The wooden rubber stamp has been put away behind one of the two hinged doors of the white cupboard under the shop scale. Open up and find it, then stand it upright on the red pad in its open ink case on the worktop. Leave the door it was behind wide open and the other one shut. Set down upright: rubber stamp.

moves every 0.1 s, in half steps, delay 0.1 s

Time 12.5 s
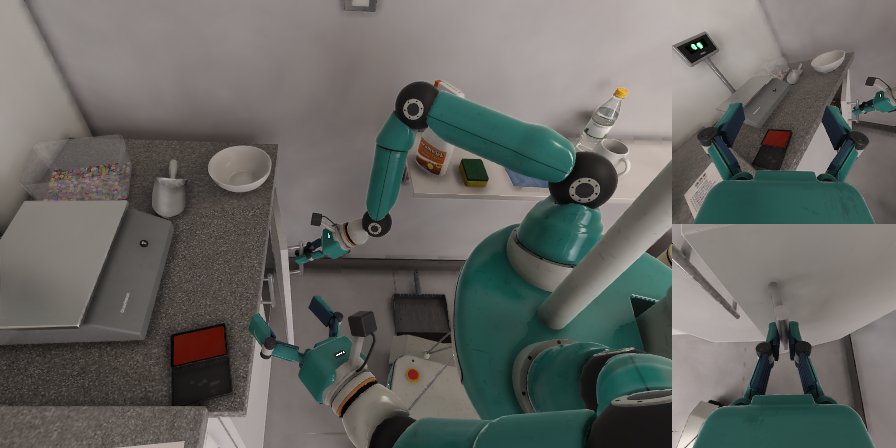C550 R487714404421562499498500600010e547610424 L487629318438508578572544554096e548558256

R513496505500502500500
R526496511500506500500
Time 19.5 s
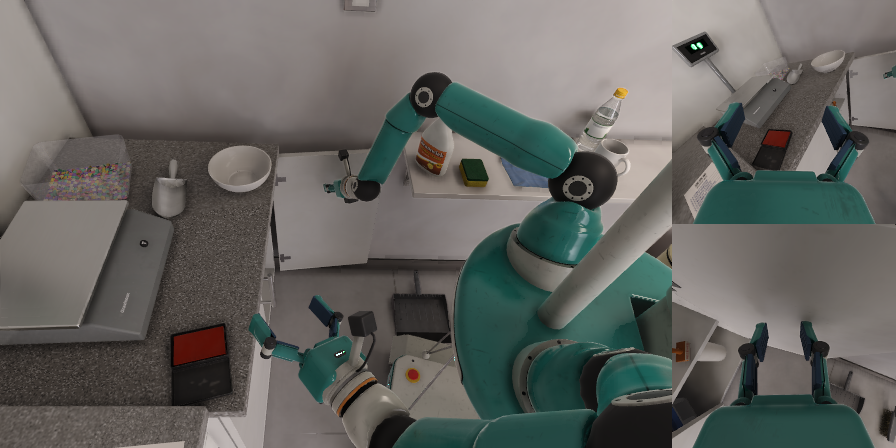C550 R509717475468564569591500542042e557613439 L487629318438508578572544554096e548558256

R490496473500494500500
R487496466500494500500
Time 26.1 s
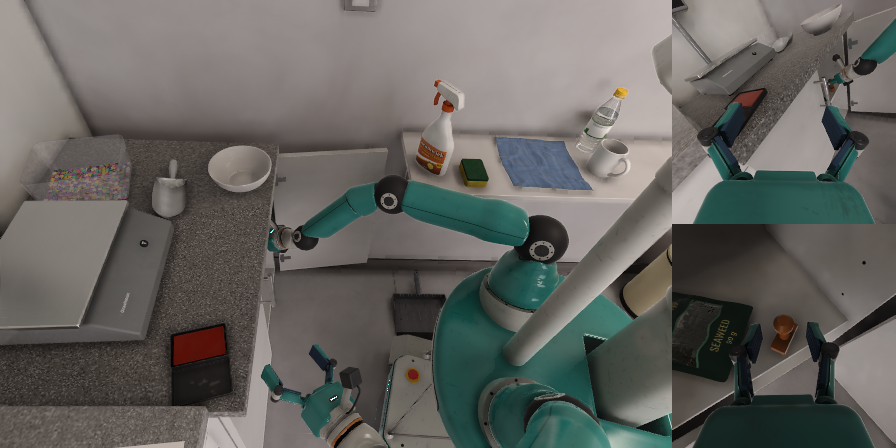C550 R446749444428556540548500588058e542669416 L487673318438508578572544554096e548602256

R481510510
R487508508
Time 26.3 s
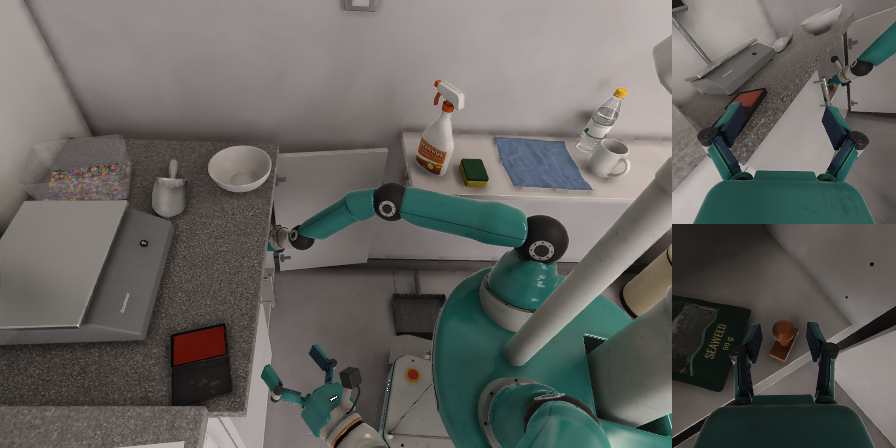C550 R444750445427556540548500588058e542671415 L487673318438508578572544554096e548602256

R489504507
hold
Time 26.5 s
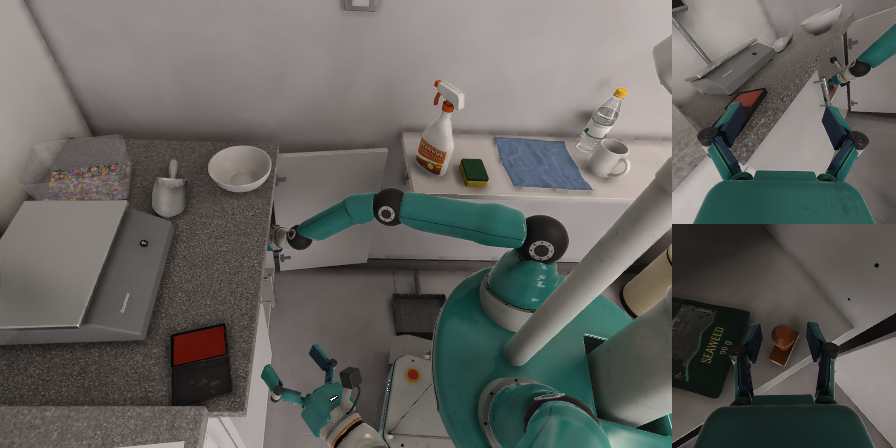C550 R442751446427556540548500588058e542675414 L487673318438508578572544554096e548602256

R497498501
hold
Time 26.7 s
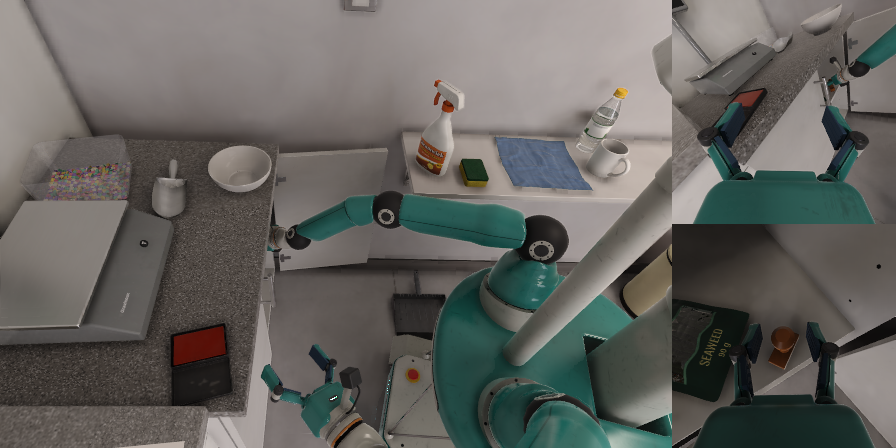C550 R442751447427556540548500588058e542677413 L487673318438508578572544554096e548602256

R500498500499500502460
R502496501499500502460
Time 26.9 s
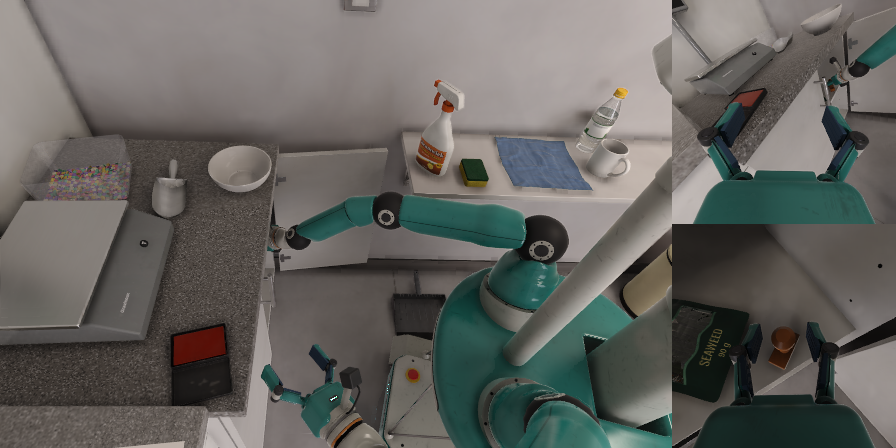C550 R442751447427556540548500588058e542677413 L487673318438508578572544554096e548602256

R502496501500500500460
hold
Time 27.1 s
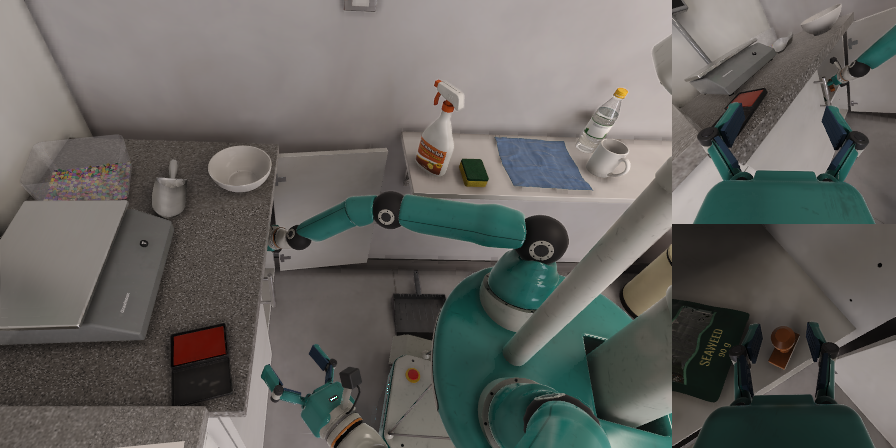C550 R442751447427556540548501588056e542677414 L487673318438508578572544554096e548602256

R501496498500500500460
R501496498500500500460
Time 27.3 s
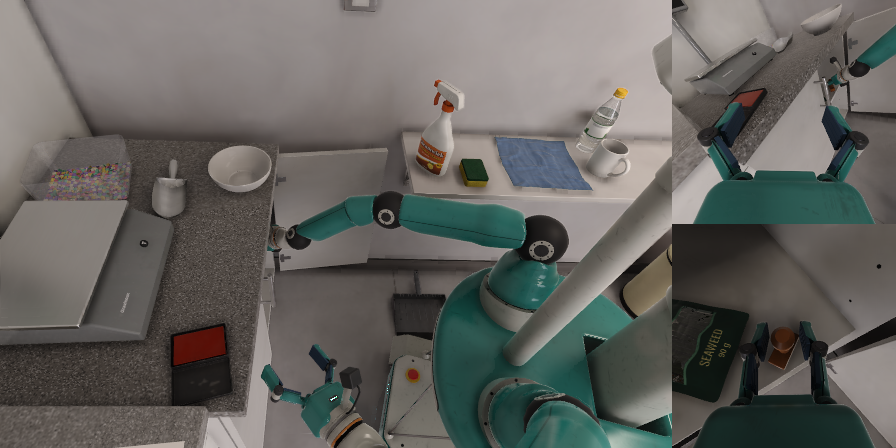C550 R442751447427556540548500588027e542677414 L487673318438508578572544554096e548602256

hold
hold
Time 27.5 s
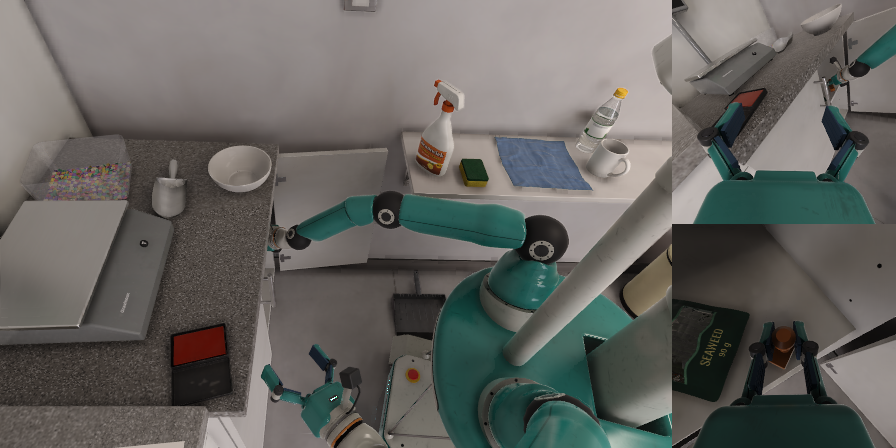C550 R442751446427556540548500588023e542676414 L487673318438508578572544554096e548602256

R503494499
R506488500
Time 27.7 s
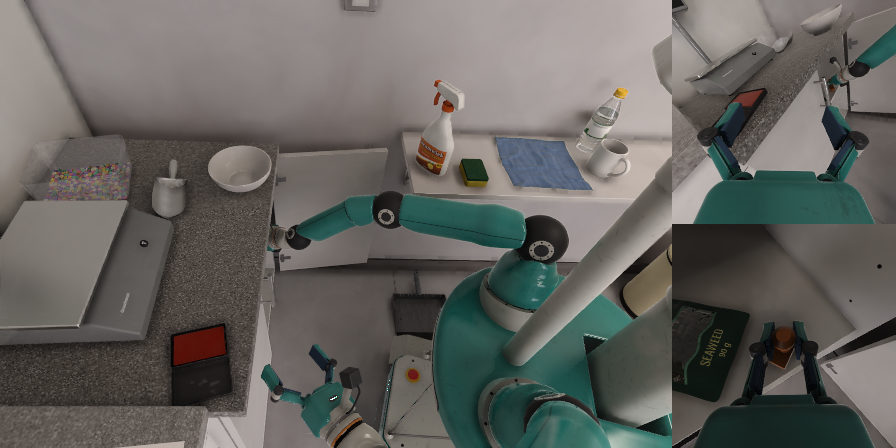C550 R442751446427556540548500588023e542676413 L487673318438508578572544554096e548602256

R509480499
R514472496
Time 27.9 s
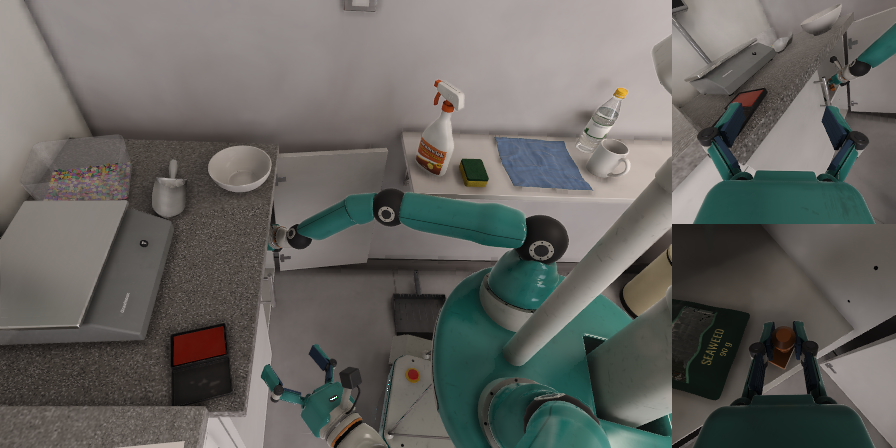C550 R443750446427556540548500588023e542675414 L487673318438508578572544554096e548602256

R517468495
R514472496
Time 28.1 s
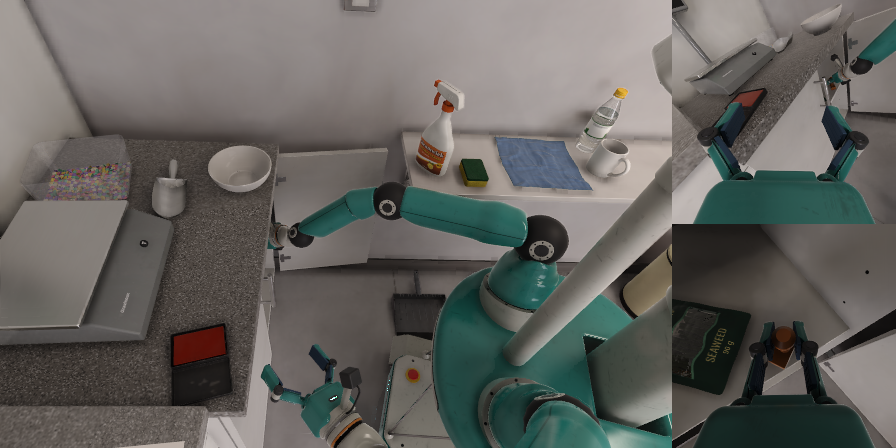C550 R444747446427556540548500588023e542671415 L487673318438508578572544554096e548602256

R510482497
R503490499
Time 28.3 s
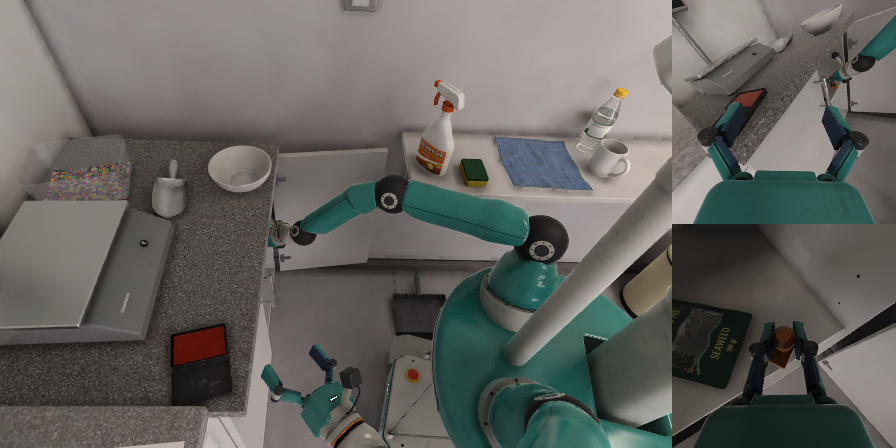C550 R445745446427556540548500588023e542666417 L487673318438507578572544554096e548602256

hold
hold
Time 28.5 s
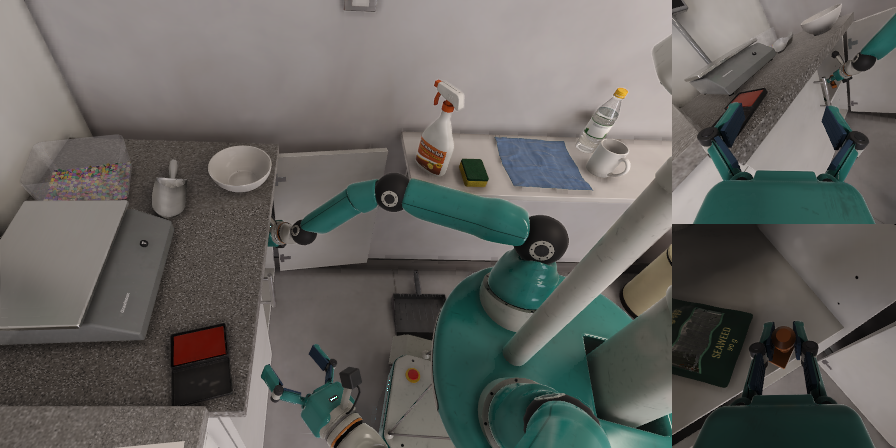C550 R445744446427556540548500588023e542665417 L487673318438508578572544554096e548602256

hold
R513494488500498500500
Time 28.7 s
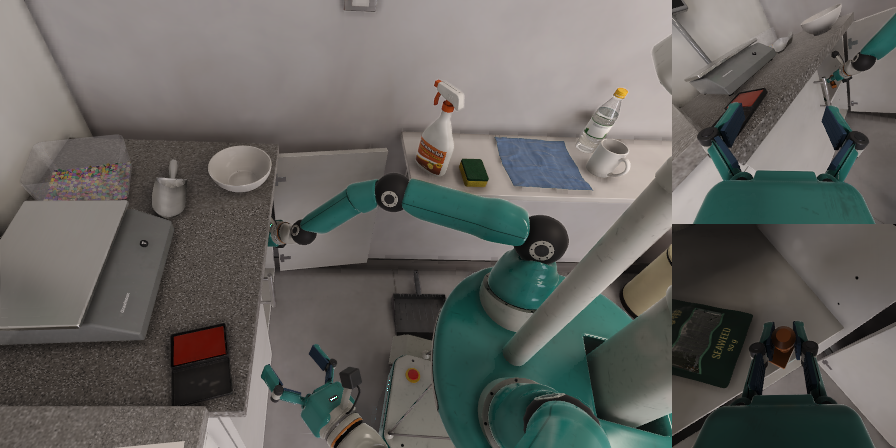C550 R445744446427556540548500588023e542665417 L487673318438508578572544554096e548602256

R528490474501494498500
R548482455501490498500
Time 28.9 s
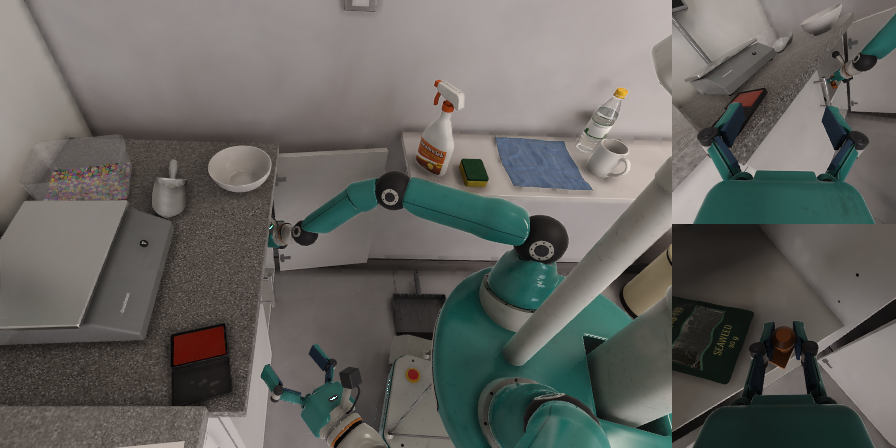C550 R447744444427556539547500588023e542663417 L487673318438508578572544554096e548602256

R561476441501486498500
R569466431502482501500
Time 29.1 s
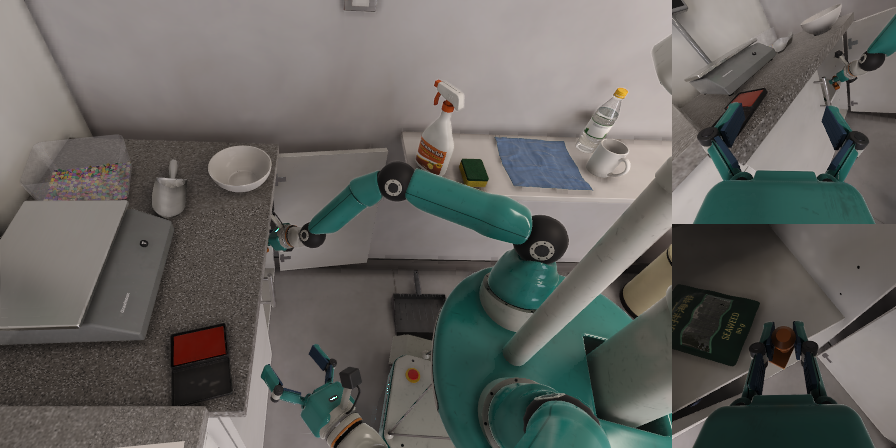C550 R455741437425556535542499591023e544653419 L487673318438508578572544554096e548602256

R570456427500480500500
R563444425500478500500
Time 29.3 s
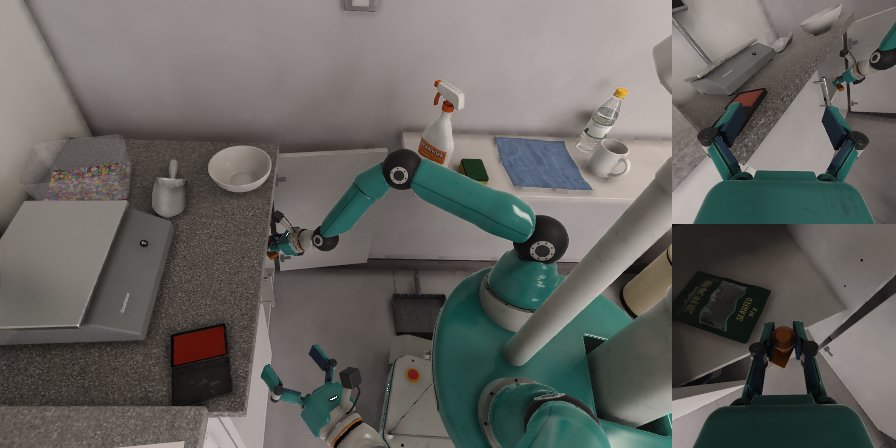C550 R460738431423556531537499593023e545649419 L487673318438507578572544554096e548602256

R554434426500476500500
R547426427498476499500
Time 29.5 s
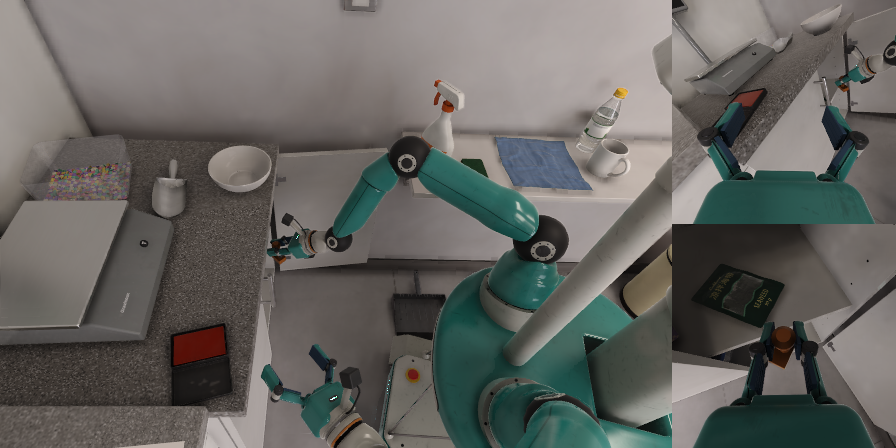C550 R467732423421556525529499596023e548640420 L487673318438507578572544554096e548602256

R539420431498478499500
R533414431500478500500
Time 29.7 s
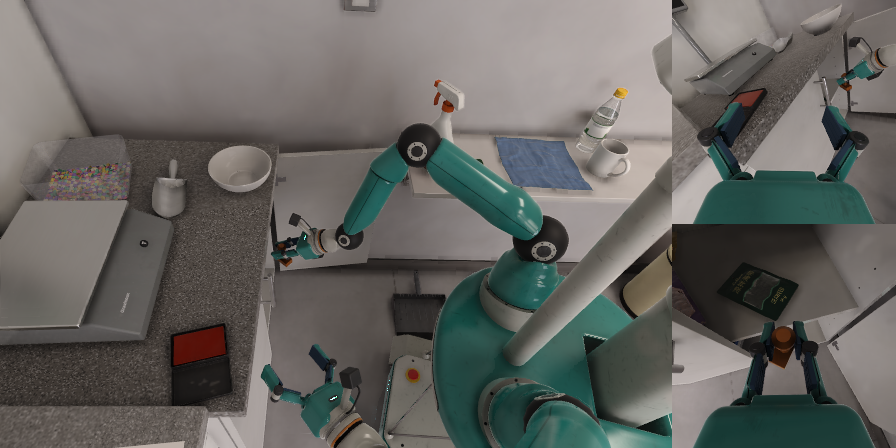C550 R472724416419556518521500598023e551631419 L487673318438507578572544554096e548602256

R528412432500478500500
R524410432501478498500
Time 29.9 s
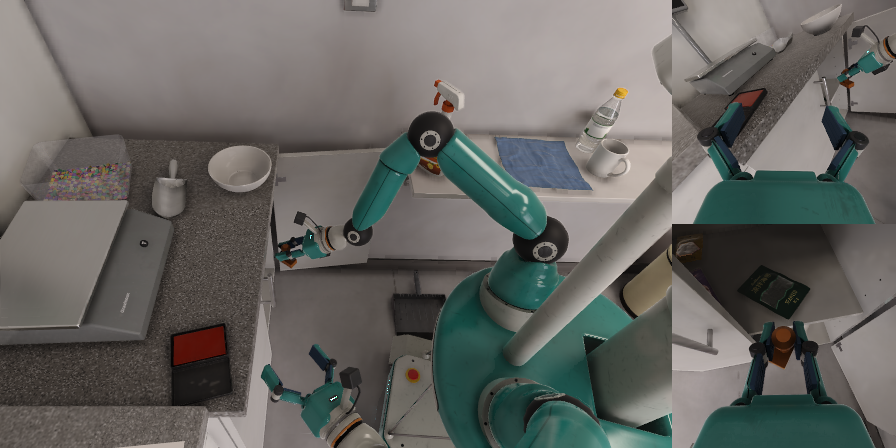C550 R475716408418556511513499599023e555622417 L487673318438507578572544554096e548602256

R521408433501478498500
R518408432501478498500
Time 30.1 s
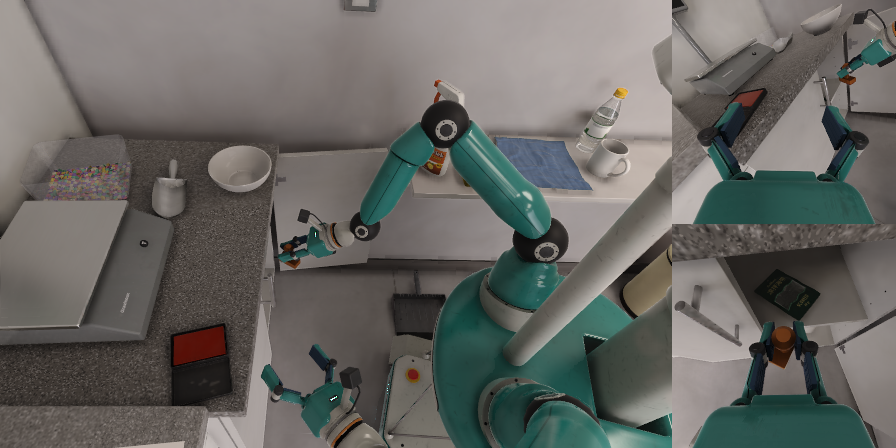C550 R478706401418556505505499600023e559614415 L487673318438507578572544554096e548602256

R516408431499478497500
R514408431498478499500
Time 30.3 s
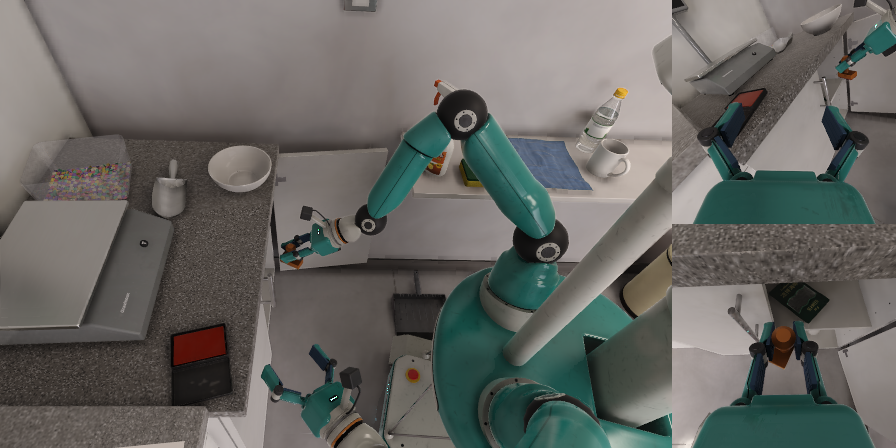C550 R480697394418557499497499600023e565607412 L487673318438507578572544554096e548602256

R512408430500478500500
R508410431500476500500
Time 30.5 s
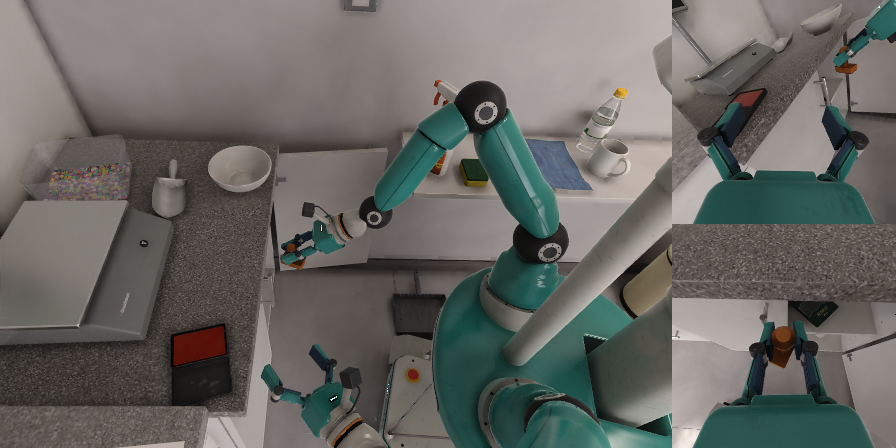C550 R482685385419557490488499599023e574598408 L487673318438507578572544554096e548602256

R500412428498476499500
R491416425497476501500
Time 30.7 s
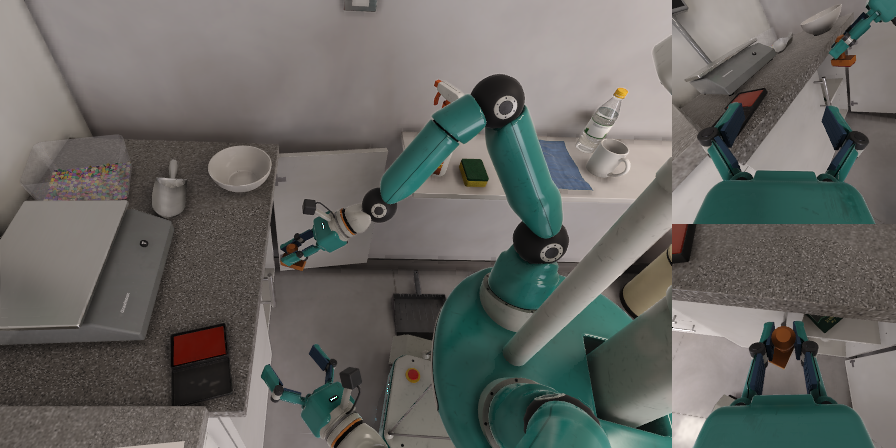C550 R482678379420557485481499598023e576596407 L487673318438507578572544554096e548602256

R479420421497474501500
R467428418498474499500
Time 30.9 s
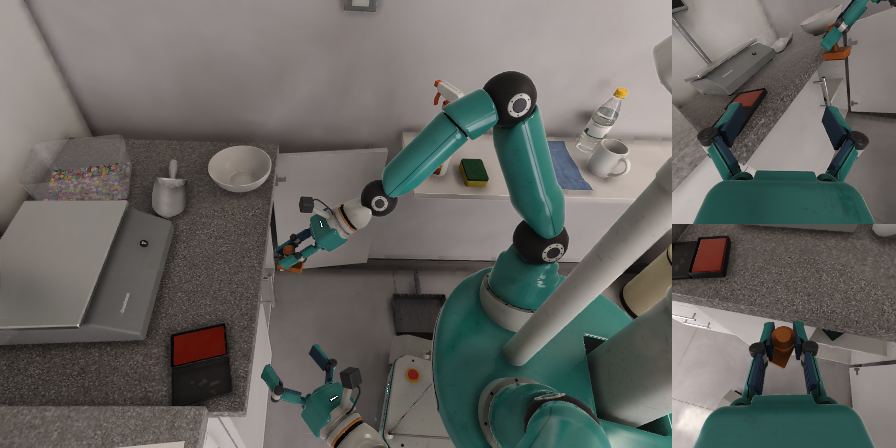C550 R480668369422557475470500595023e580592403 L487673318438507578572544554096e548602256

R457434419498476499500
R445442415497478501500
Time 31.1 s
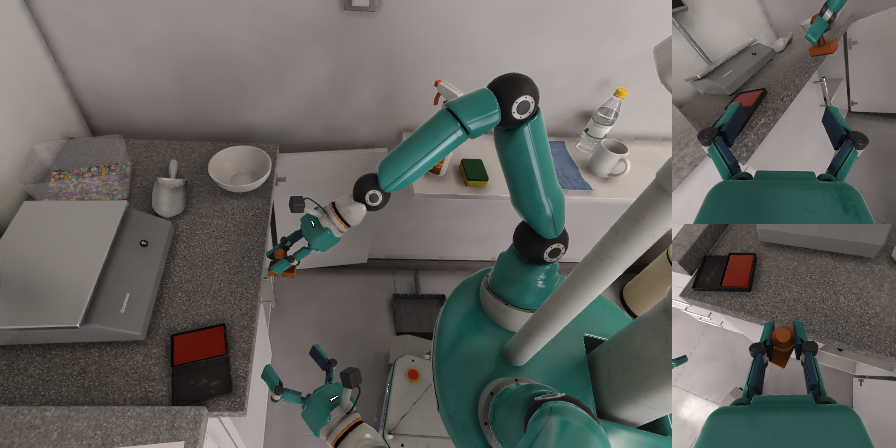C550 R477663362424558470463501593023e580592402 L487673318438508578572544554096e548602256

R437448414499480502500
R433456415500480500500
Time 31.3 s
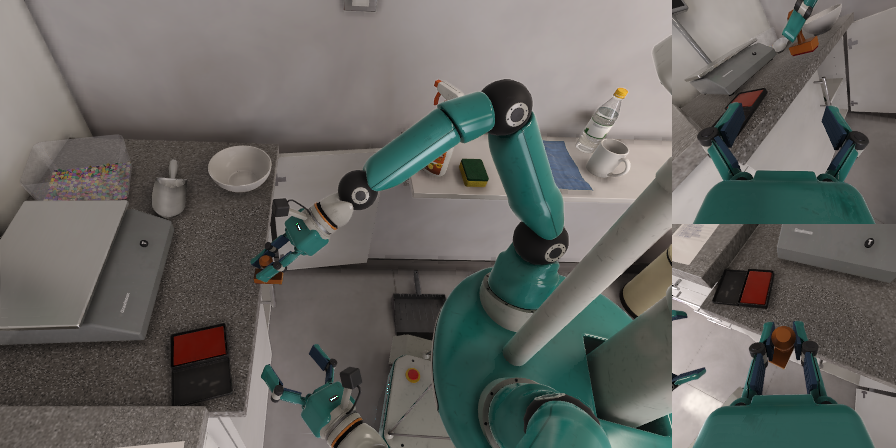C550 R471657354427557463456501590023e576593399 L487673318437508578572544554096e548602256

R427464417500480500500
R424474420499480502500
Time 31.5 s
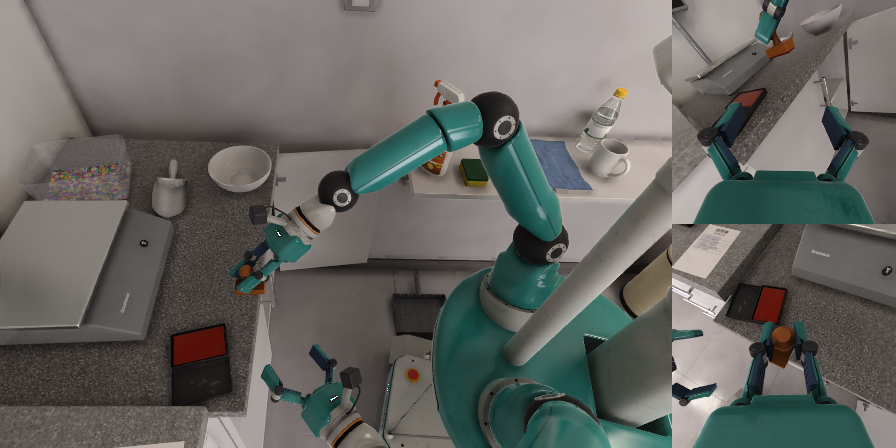C550 R463653345430558459450501587023e570597394 L487673318437508578572544554096e548602256

R422482421499480502500
R425496425499478504500
